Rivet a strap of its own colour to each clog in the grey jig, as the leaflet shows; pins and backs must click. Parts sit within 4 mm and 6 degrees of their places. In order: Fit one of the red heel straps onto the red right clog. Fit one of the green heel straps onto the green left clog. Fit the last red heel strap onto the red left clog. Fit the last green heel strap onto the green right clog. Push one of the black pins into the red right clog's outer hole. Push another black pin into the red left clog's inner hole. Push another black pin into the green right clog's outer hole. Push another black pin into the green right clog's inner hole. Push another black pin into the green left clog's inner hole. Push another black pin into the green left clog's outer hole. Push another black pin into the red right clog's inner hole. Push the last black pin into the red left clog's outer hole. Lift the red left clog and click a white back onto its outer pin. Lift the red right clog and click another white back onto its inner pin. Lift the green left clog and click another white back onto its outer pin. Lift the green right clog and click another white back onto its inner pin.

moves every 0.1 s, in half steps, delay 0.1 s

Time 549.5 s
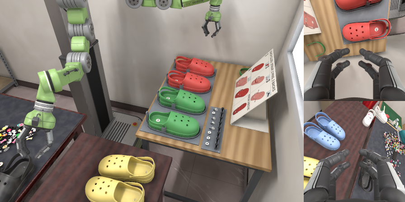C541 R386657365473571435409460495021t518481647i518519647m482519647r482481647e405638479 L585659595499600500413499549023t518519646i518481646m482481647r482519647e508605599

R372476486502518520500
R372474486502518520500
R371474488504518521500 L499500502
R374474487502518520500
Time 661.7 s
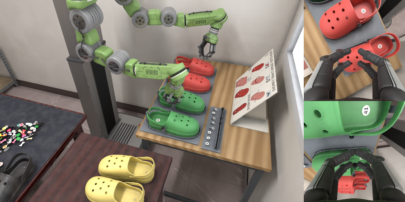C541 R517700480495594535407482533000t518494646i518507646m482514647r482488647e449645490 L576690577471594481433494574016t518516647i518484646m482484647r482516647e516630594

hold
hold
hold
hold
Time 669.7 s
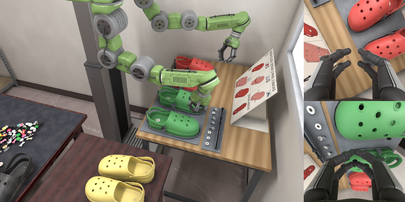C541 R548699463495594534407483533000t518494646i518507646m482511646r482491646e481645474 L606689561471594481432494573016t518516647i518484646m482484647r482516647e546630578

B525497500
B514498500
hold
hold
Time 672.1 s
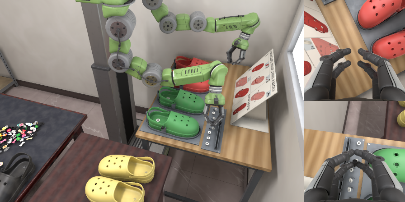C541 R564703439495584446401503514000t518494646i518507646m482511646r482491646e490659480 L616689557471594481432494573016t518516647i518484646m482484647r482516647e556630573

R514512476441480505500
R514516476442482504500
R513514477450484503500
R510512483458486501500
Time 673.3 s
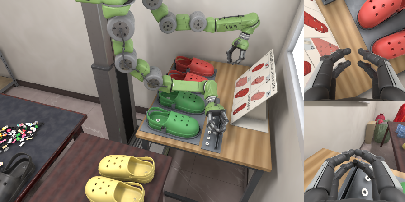C541 R570707430508531405400500492000t518494646i518507646m482511646r482491646e491667485 L616689557471594481432494573016t518516647i518484646m482484647r482516647e556630573

R497526498
R498520499
R498516499
R497510501
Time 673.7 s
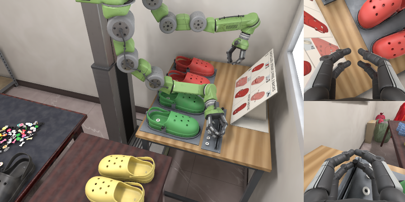C541 R570713429508531405400500492000t518494646i518507646m482511646r482491646e493667485 L616689557471594481432494573016t518516647i518484646m482484647r482516647e556630573

R497506501m500497499r500503499
Rt500499499i500501499m500500499r500500499
Rt500491500i500508500m500505500r500494500
Rt500487501i500512501m500508501r500490501
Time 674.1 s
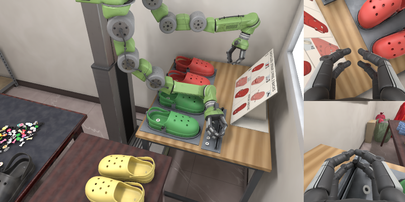C541 R570714430508531405400500492000t518494646i518507646m482511646r482491646e493667485 L616689557471594481432494573016t518516647i518484646m482484647r482516647e556630573

Rt500488501i500511501m500508501r500490501
hold
hold
Ri500502500
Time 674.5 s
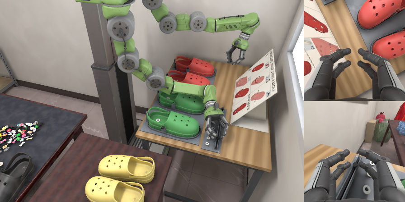C541 R570714430508531405400500492022t518481647i518518647m482519647r482481647e493667485 L616689557471594481432494573016t518516647i518484646m482484647r482516647e556630573

Ri500501500
hold
hold
R497482498
R497468498
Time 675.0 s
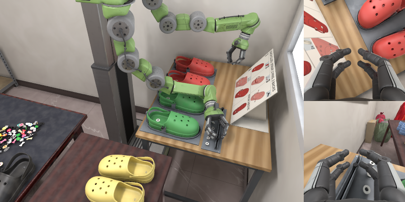C541 R570714430508531405400500492024t518480647i518520647m482520647r482480647e493667485 L616689557471594481432494573016t518516647i518484646m482484647r482516647e556630573

R498466499
R498472499
R498482499
hold
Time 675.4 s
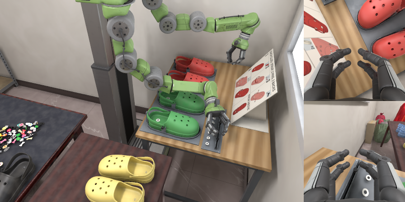C541 R570708429508531405400500492024t518480647i518520647m482520647r482480647e491666485 L616689557471594481432494573016t518516647i518484646m482484647r482516647e556630573

hold
hold
R497508498
R497518498
R497524498498500499500
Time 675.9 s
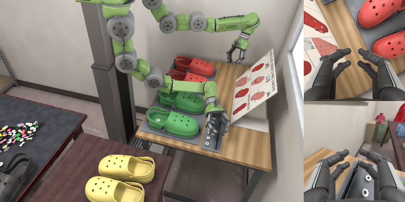C541 R570709429508531405400500492024t518480647i518520647m482520647r482480647e491666485 L616689557471594481432494573016t518516647i518484646m482484647r482516647e556630573

R498524499
R498522499
R498518499
R497512498
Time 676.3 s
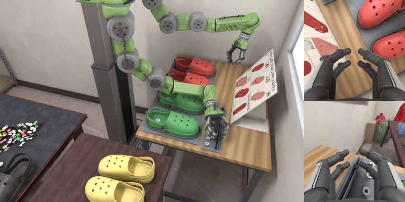C541 R570714429508530405400500492024t518480647i518520647m482520647r482480647e493667485 L616689557471594481432494573016t518516647i518484646m482484647r482516647e556630573

R497506501
hold
R498500499
Rt500503500i500497500m500497500r500503500
Rt500505500i500495500m500495500r500505500
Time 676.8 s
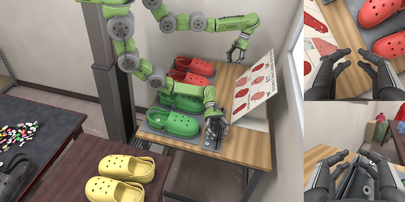C541 R570715429508530405400500492024t518480647i518520647m482520647r482480647e494667485 L616689557471594481432494573016t518516647i518484646m482484647r482516647e556630573

Rm500495500r500505500
Rt500505500i500495500m500495500r500505500
Rt500505500i500495500m500495500r500505500
Rt500505500i500495500m500499500r500505500
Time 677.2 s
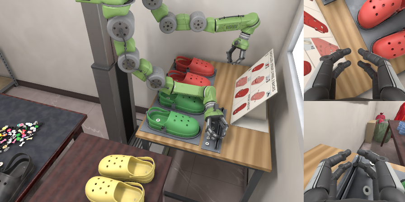C541 R570715429508530405400500492013t518486647i518515647m482515647r482485647e494667485 L616689557471594481432494573016t518516647i518484646m482484647r482516647e556630573

Rt500505500i500495500r500505500
Rt500505500i500495500r500501500
Rt500505500i500495500
Rt500505500i500495500
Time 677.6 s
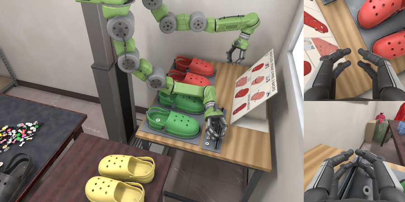C541 R570715429508530405400500492001t518492647i518509647m482516647r482488647e494667485 L616689557471594481432494573016t518516647i518484646m482484647r482516647e556630573

Rt500501499i500497498m500495498r500506498
Rt500504497i500492496m500490496r500511496
Rt500501498i500496497m500493497r500507497
Rt500502499m500494498r500506498
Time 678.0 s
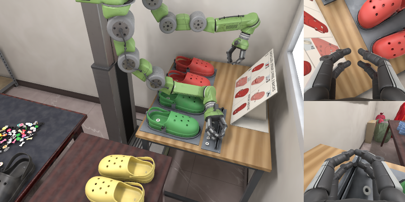C541 R570715429508530405400500492000t518494646i518507646m482515646r482489647e494667485 L616689557471594481432494573016t518516647i518484646m482484647r482516647e556630573

hold
R497498501
R497490501i500497499
R498480499
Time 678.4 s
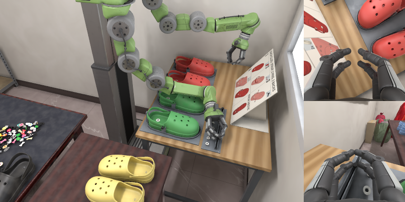C541 R570715429508530405400500492000t518494646i518507646m482514646r482489647e494667485 L616689557471594481432494573016t518516647i518484646m482484647r482516647e556630573

R497472498
R497466501501500498500
R495462504507500500500
R493460508514502499500
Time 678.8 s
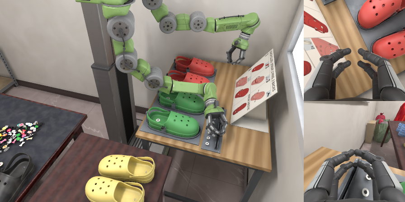C541 R570709429508531405400501492000t518494646i518507646m482515646r482489647e491667485 L616689557471594481432494573016t518516647i518484646m482484647r482516647e556630573

R489466515526506499500
R484472523538510499500
R485478530549514498500
R484486535558516496500
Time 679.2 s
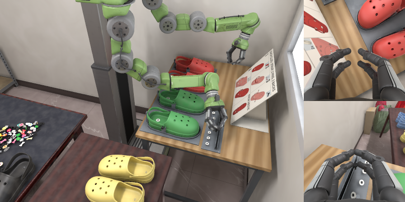C541 R568703434504551414400503497000t518494646i518507646m482515647r482489647e488665484 L616689557471594481432494573016t518516647i518484646m482484647r482516647e556630573

R483490537562520497500
R485492538564520498500
R485492538565520496500
R484492535563522495500
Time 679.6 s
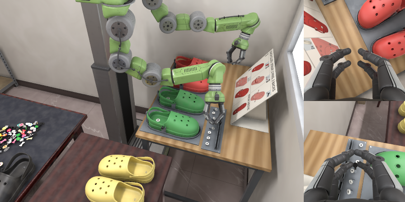C541 R565702443497584445401503511000t518494646i518507646m482515647r482489647e489660482 L616689557471594481432494573016t518516647i518484646m482484647r482516647e556630573

R484492535564522498500
R484494532564522498500
R481494528564522498500
R480494527563520499500
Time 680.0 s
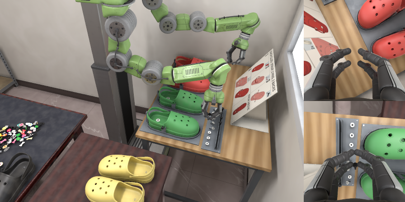C541 R562701451494599488404498526000t518494646i518507646m482515647r482489647e491653477 L616689557471594481432494573016t518516647i518484646m482484647r482516647e556630573

R480494523557516501500
R480496519550514501500
R484496512537510500500
R489498507522506501500
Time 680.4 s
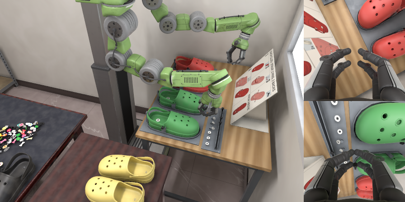C541 R558700457495596527407486534000t518494646i518507646m482515647r482489647e490647470 L616689557471594481432494573016t518516647i518484646m482484647r482516647e556630573

R494498506511504502500
R496498502
hold
hold
R498500499
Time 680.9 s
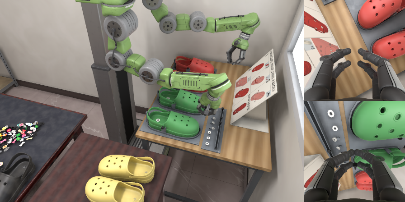C541 R557700458495594534408483535000t518494646i518507646m482515647r482489647e490645469 L616689557471594481432494573016t518516647i518484646m482484647r482516647e556630573

B492501500
B479503500
B464506500
B452508499
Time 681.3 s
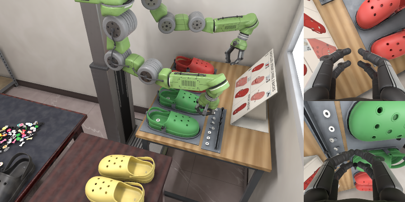C541 R553701460494594534408482535000t518494646i518507646m482515647r482489647e486645471 L612690558470594481432493573016t518516647i518484646m482484647r482516647e553630575

B444509499
B441509500
B443508500
B450507499
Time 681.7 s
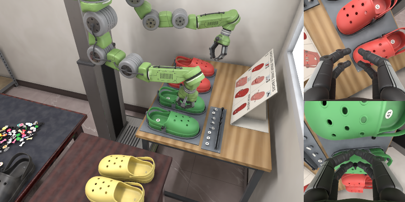C541 R530699473496594534408483535000t518494646i518507646m482515647r482489647e466645482 L588689571471594480432494573016t518516647i518484646m482484647r482516647e532630586

B461506499
B474504500
B488502500
hold
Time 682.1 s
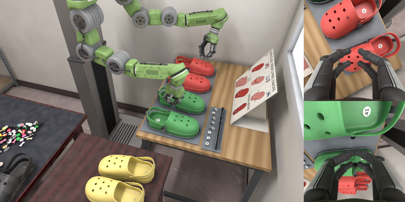C541 R516699479496594534408483535000t518494646i518507646m482515647r482489647e451645490 L575689578471594480432494573016t518516647i518484646m482484647r482516647e518630594

hold
hold
hold
hold
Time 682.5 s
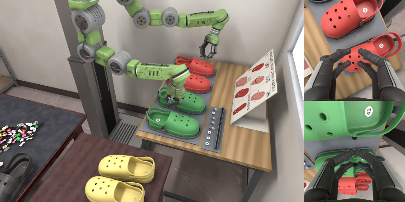C541 R518700479495594534408482535000t518494646i518507646m482515647r482489647e450645490 L577690577470594481432494573016t518516647i518484646m482484647r482516647e517630594

hold
hold
hold
hold
